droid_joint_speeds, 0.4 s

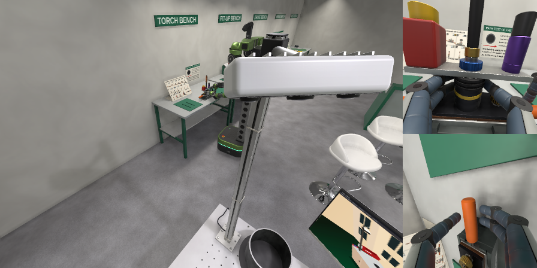R joints -26 -12 95 -73 -35 -100, 529 -115 841, 56 -8 -82, -81 12 -57, 33, tips 0 -25 145, 12 25 146, -12 24 146. L joints -21 -9 75 128 -36 -44, 551 19 889, 99 -15 0, -15 -99 0, 45, tips 0 31 145, 12 -33 146, -12 -31 146. Torso joints 696. Base. Camera -660 2137 1866, 42 -69 -59, -85 -53 1

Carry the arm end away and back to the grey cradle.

[0.00, 0.00, 0.00, 0.00, 0.00, 0.00, 0.85, 0.000, 0.014, 0.000, 0.000, -0.011, 0.000, 0.000, -0.013, 0.000, 0.00, 0.00, 0.00, 0.00, 0.00, 0.00, 0.80, 0.000, -0.067, -0.030, 0.000, 0.067, -0.017, 0.000, 0.051, -0.018, 0.000, 0.000, 0.000, 0.000]
